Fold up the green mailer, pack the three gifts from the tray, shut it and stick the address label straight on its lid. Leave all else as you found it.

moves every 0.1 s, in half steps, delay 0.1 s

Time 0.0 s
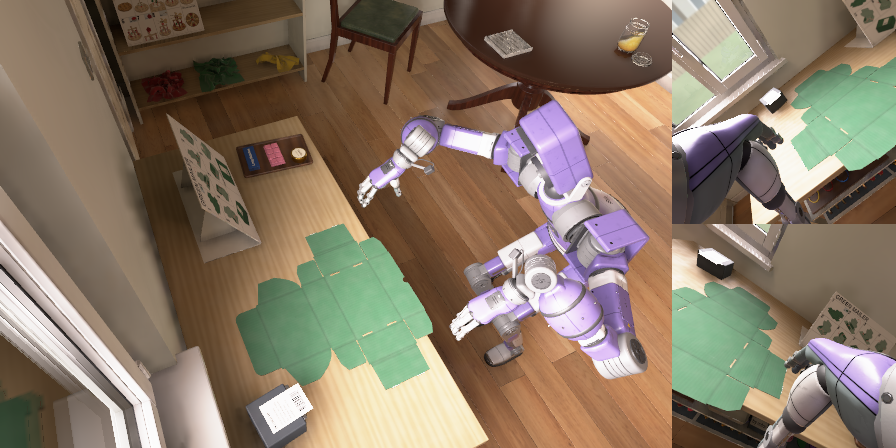C553 R544798499500600500406500466096t515488623i521606624m504606625r487607622e587791567 L597789392500600500594500534096t515512623i521394624m504394625r487393622e675779365

hold
R500496500 L500496500
R500484500e504478505 L502484501e491500504
R502468501e507458507 L502468501e487494506
R502452501499500502500e509442508 L502454501e486480508
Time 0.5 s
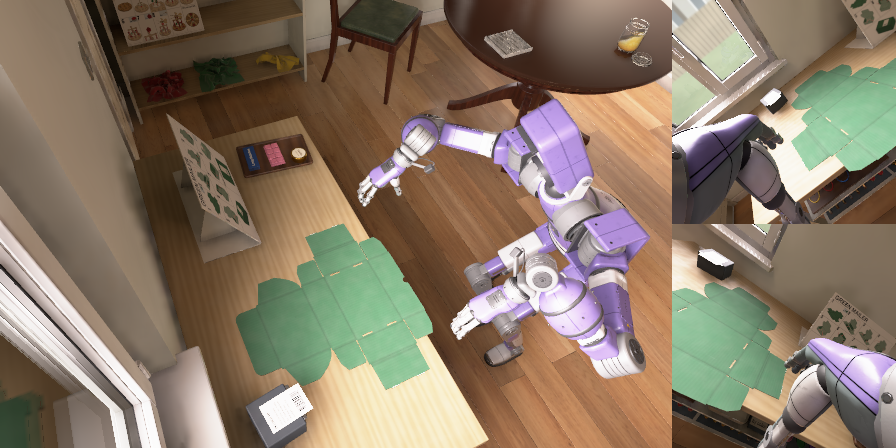C553 R544795499500600500406500466096t515488623i521606624m504606625r487607622e588787568 L597785392500600500594500534096t515512623i521394624m504394625r487393622e673778366

R502448501e505442503 L500448500e485472509
R500442500e503442499 L498442499499500502500e483470508
R498456499e503456499 L500456500e489474507
R498464499e504462500 L500466500e494476506
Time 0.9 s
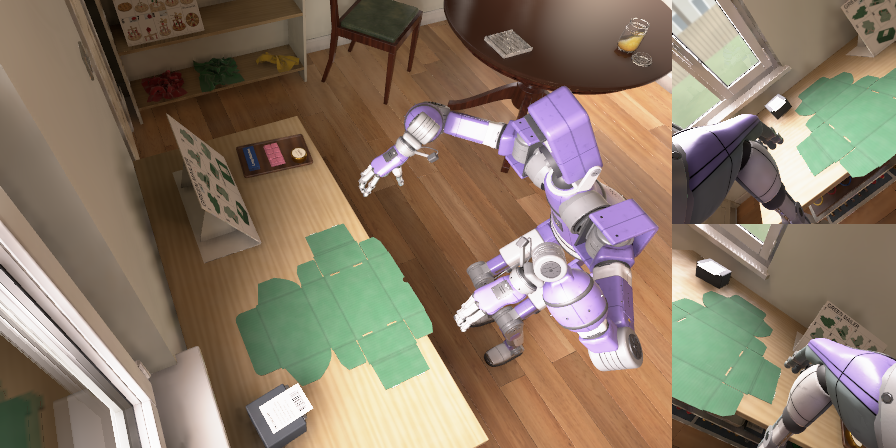C553 R544784499499600500406499466096t515488623i521606624m504606625r487607622e589776568 L597774392499600500594501534096t515512623i521394624m504394625r487393622e670772367

R500462500e504458500 L500460500e493470507
R500458500e504454500 L500456500e491468506
R500462500e504458500 L500464500e494472506
R500464500e504460500 L500466500e494472506
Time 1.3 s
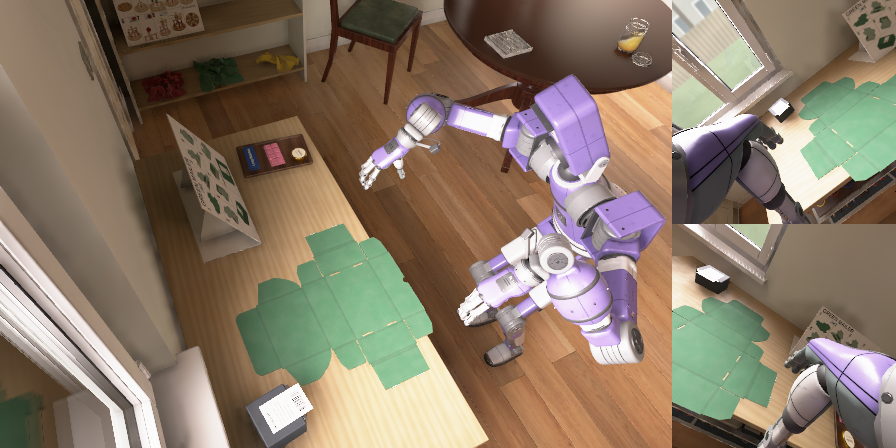C553 R544776499499600500406499466096t515488623i521606624m504606625r487607622e590767568 L597766392499600500594501534096t515512623i521394624m504394625r487393622e669766369

R500464500e504460500 L500464500e494472506
R500464500e504460500 L500462500e493472507
R500462500e506456501 L498462499e493470507
R498466499e508456503 L498466499e495472508
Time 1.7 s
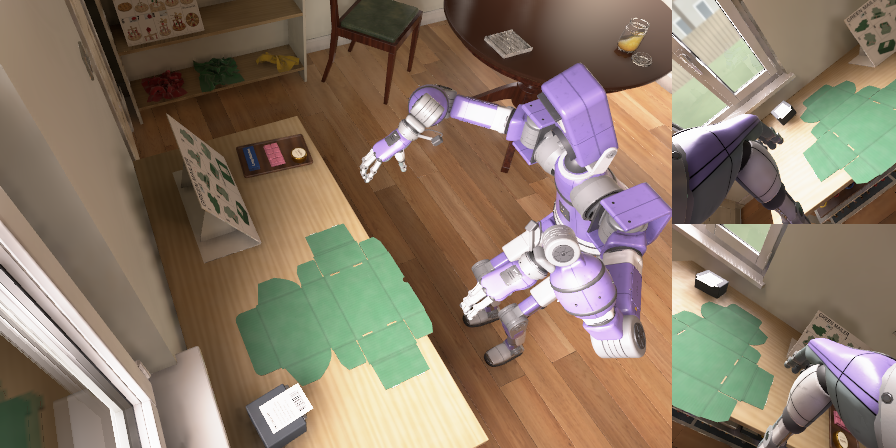C553 R544768499499600500406499466096t515488623i521606624m504606625r487607622e591758569 L597758392499600500594501534096t515512623i521394624m504394625r487393622e668760370

R500482500e507468504 L498482499501500498500e496484507
R500496500501500498500e503484502 Le494498506
L499502502
hold
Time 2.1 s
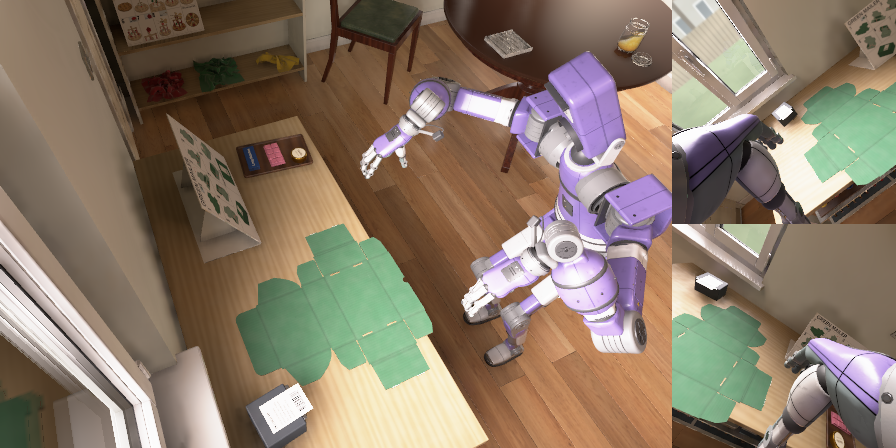C553 R544766499500600500406500466096t515488623i521606624m504606625r487607622e591754569 L597756392500600500594500534096t515512623i521394624m504394625r487393622e667759371

hold
hold
B502499501
B510497503
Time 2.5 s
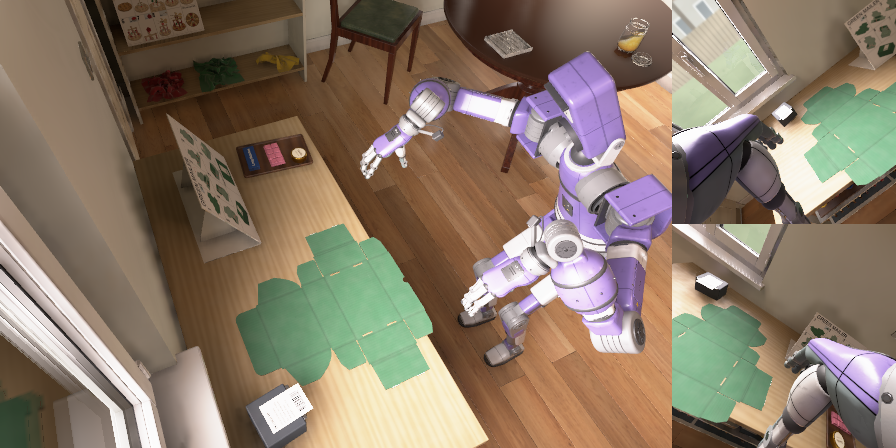C553 R544766499500600500406500466096t515488623i521606624m504606625r487607622e591754569 L597756392500600500594500534096t515512623i521394624m504394625r487393622e667759371

L498500499 B523493507
B538488512
B550484516
B556482518
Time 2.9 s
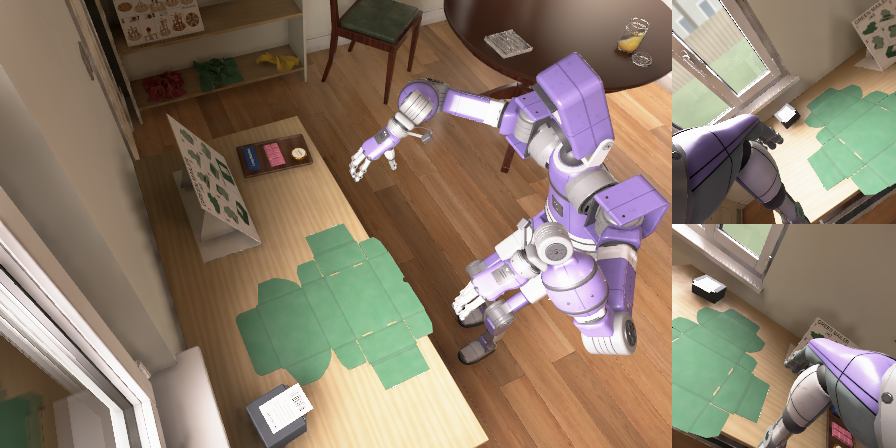C553 R533766495500600500407500464096t515488623i521606624m504606625r487607622e581754567 L588756389499600500593500536096t515512623i521394624m504394625r487393622e660759370

B558482518
B554483517
B546486515
B535489511
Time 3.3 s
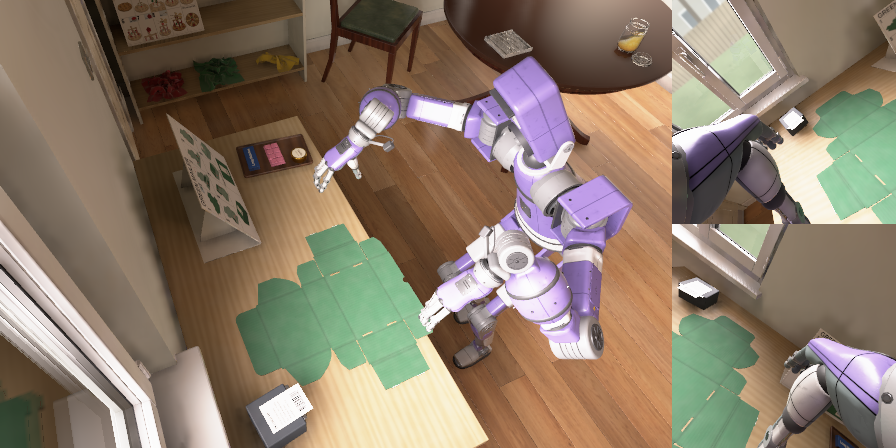C553 R506766484500600500409500458096t515488623i521606624m504606625r487607622e548754558 L567756382500600500591500541096t515512623i521394624m504394625r487393622e639759367

B520494507
hold
hold
hold
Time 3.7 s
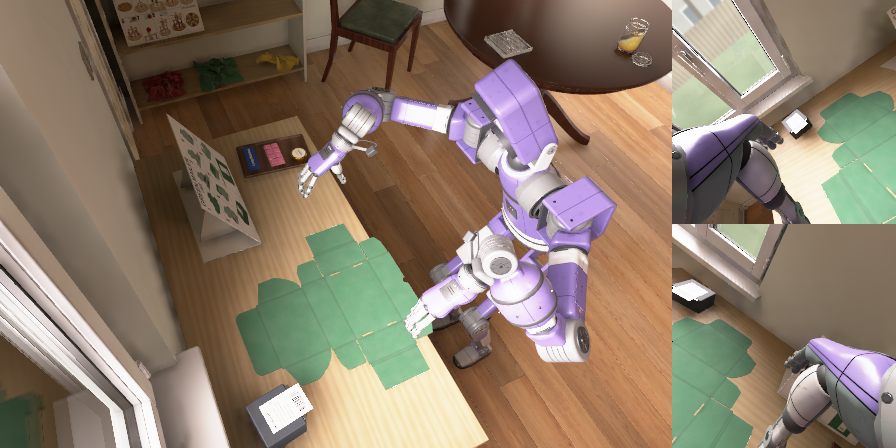C553 R501766482500600500410500457096t515488623i521606624m504606625r487607622e541754556 L563756380500600500591500543096t515512623i521394624m504394625r487393622e635759366

hold
hold
hold
hold
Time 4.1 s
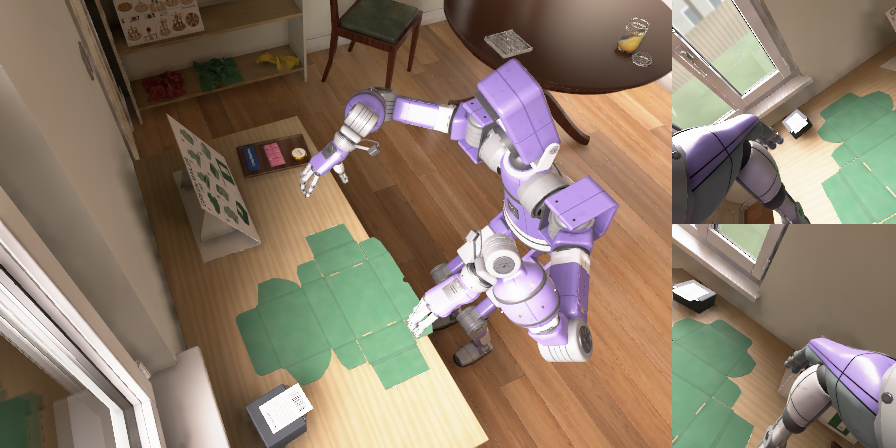C553 R502766482500600500410500457096t515488623i521606624m504606625r487607622e542754556 L564756380500600500591500542096t515512623i521394624m504394625r487393622e635759366

hold
Li499500500m500505500r500501500
Li497500500m500529496r500518501
Li496500500m501553477r500547490
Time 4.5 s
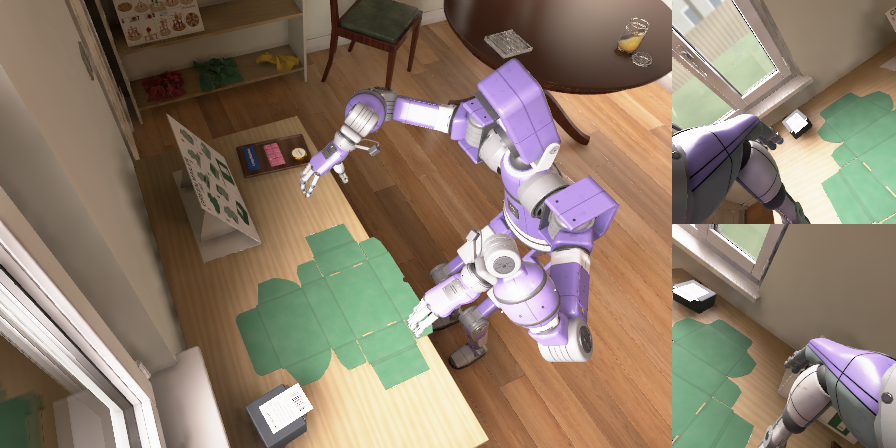C553 R502766482500600500410500457096t515488623i521606624m504606625r487607622e542754556 L564756380500600500591500542096t515512623i520394624m504398625r488394622e635759366

Li496500500m502552460r502562461
Li497500500m502530456r503543450
Lm501510472r502517458
Lm500501489
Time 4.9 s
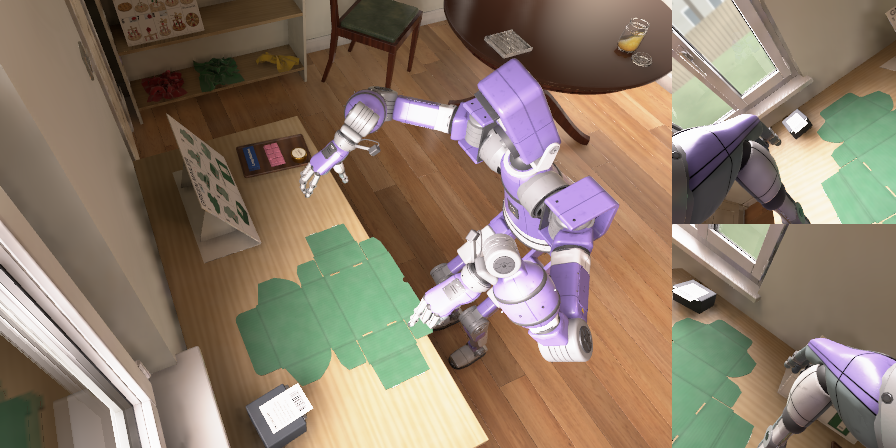C553 R502766482500600500410500457096t515488623i521606624m504606625r487607622e542754556 L564756380500600500591500542072t515512623i516395624m506456581r490459578e635759366

Lm500500497r500500493
hold
Ri499500500m500495500r500499500
Ri497500500m500471496r500482501
Ri495500500m501447477r501452490
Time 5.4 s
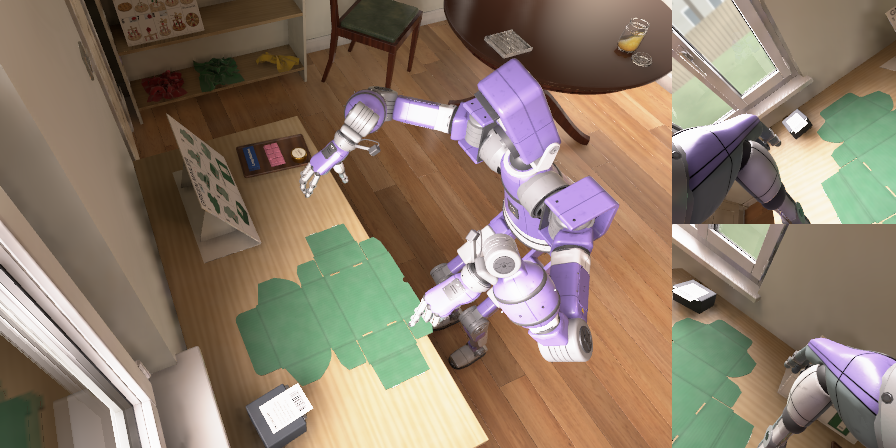C553 R502766482500600500410500457096t515488623i521606624m504605625r487606622e542754556 L564756380500600500591500542071t515512623i515396624m506456575r490460566e635759366

Rm502448460r502438461
Ri497500500m502470456r502458450
Rr502484462
Rm500499489r501498481
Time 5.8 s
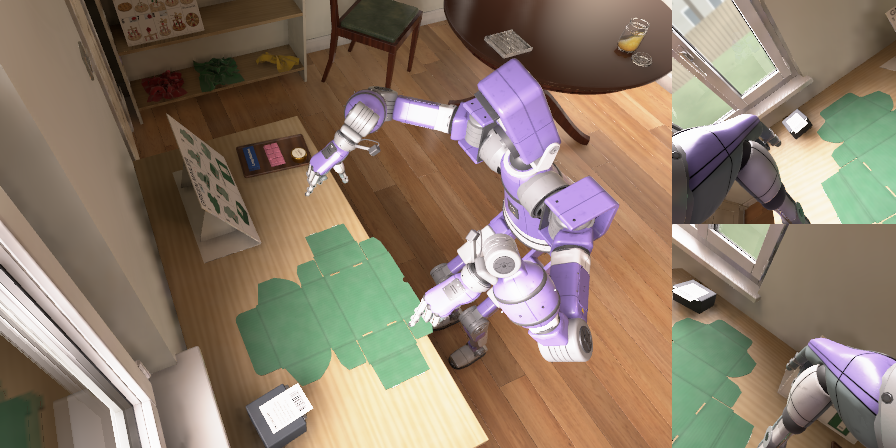C553 R502766482500600500410500457072t515488623i516604624m506545586r489542586e542754556 L564756380500600500591500542071t515512623i515396624m506456575r490460566e635759366

Rm500499497r500500492
hold
R501502498498500499500
R505508492494500494500
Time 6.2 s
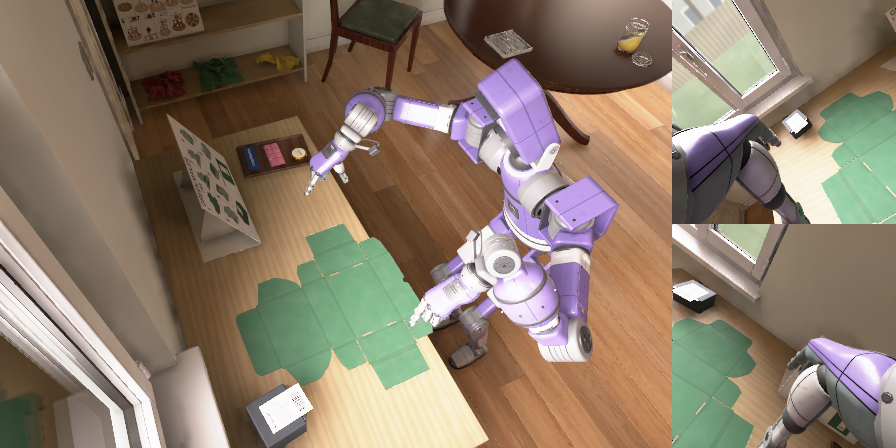C553 R502766482500600500410500457072t515488623i515605624m506543575r490541567e542754556 L564756380500600500591500542071t515512623i515396624m506456575r490460566e635759366

R510516480489500488500
R517524468483500482500
R526530458475502475500e501518498
R534534448469502467500e502518501
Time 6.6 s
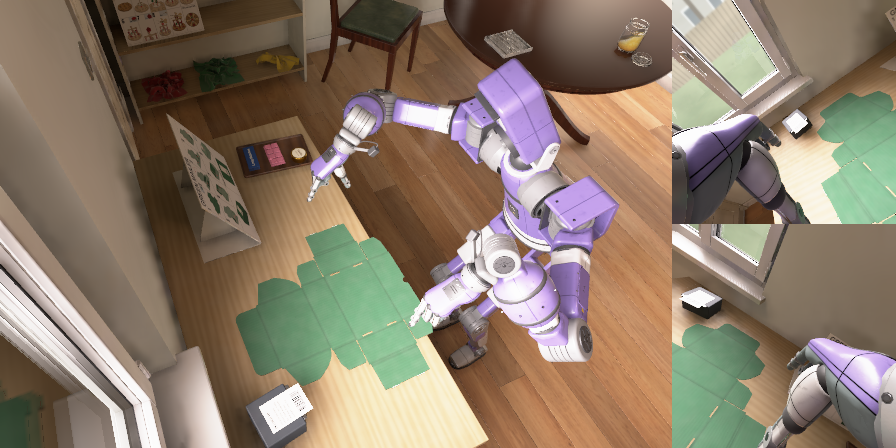C553 R505770477510599491410505457072t515488623i515605624m506543575r490541566e542757555 L564756380500600500591500542071t515512623i515396624m506456575r490460566e635759366

R543534442463504458500e503526499
R551530437459506449500e504534498
R556520436456510442500e506536501
R561508437451512434500e508538503
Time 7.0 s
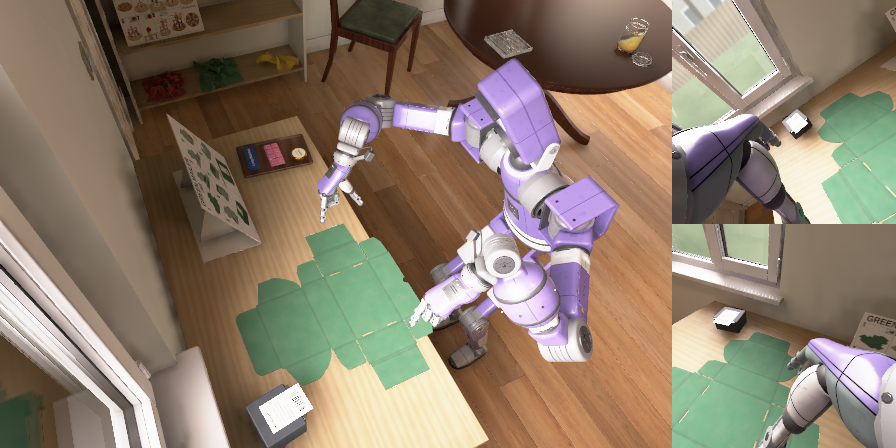C553 R514775465534588468412519457072t515488623i515605624m506543575r490541566e543761555 L564756380500600500591500542071t515512623i515396624m506456575r490460566e635759366

R561492439448514428500e510536506
R559472447447514422500e514538511
R549454460449516419500e514536511
R539438472450516414500e517536515
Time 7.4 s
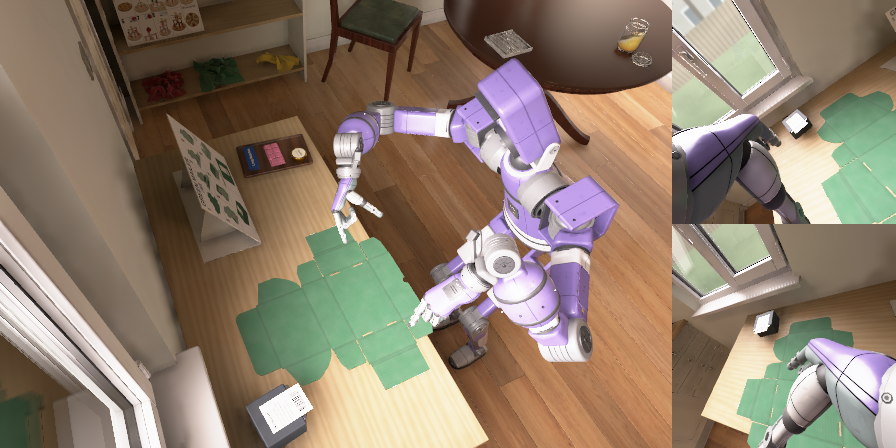C553 R529771450567539436427548452072t515488623i515605624m506543575r490541566e545771557 L564756380500600500591500542071t515512623i515396624m506456575r490460566e635759366

R524424484448516409500e519534519
R506416499450518406500e521530520
R484414511451518401500e521528523
R463422522455518399500e523528524
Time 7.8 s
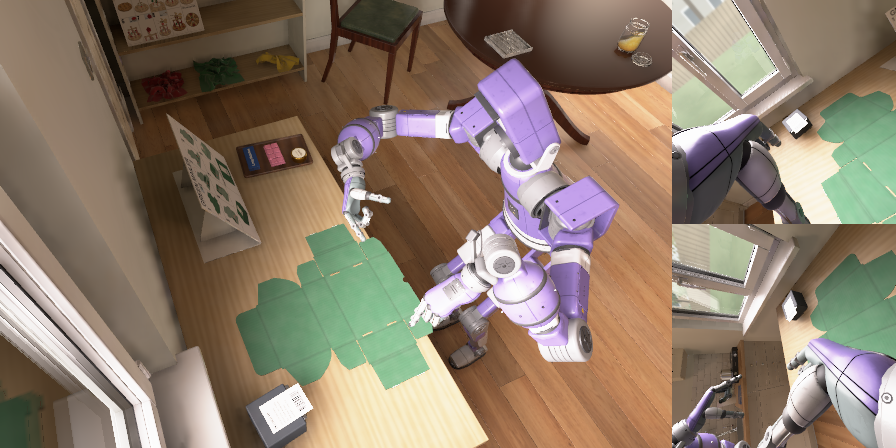C553 R532752447560469426459567439072t515488623i515605624m506543575r490541566e549777561 L564756380500600500591500542071t515512623i515396624m506456575r490460566e635759366

R441436534458520394500e525526525
R423452544460520390500e526524526
R410478550462520387500e526524526
R401506554467520383500e526522526
